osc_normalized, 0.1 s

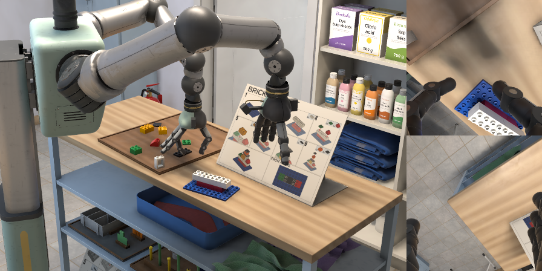R 550 -302 1143, 0 0 -100, 0 100 0, 126, tips 0 -75 145, 23 74 147, 0 74 147, -23 74 147. L 450 153 947, -1 0 -100, 97 -22 -1, 42, tips 0 31 145, 23 -99 132, 0 -29 147, -23 -98 133. Base. Camera -65 -1720 1835, 26 88 -39, 96 -28 1

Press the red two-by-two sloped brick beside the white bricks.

[0.000, 0.000, 0.000, 0.000, 0.000, 0.000, -1.00, 0.000, 0.000, 0.000, 0.000, 0.000, 0.000, 0.000, 0.000, 0.000, 0.000, 0.000, 0.000, -0.019, 0.061, 0.003, 0.005, -0.002, -0.113, 0.33, 0.000, 0.000, 0.000, 0.000, 0.000, 0.000, 0.000, 0.000, 0.000, 0.000, 0.000, 0.000, 0.000, 0.000, 0.000]
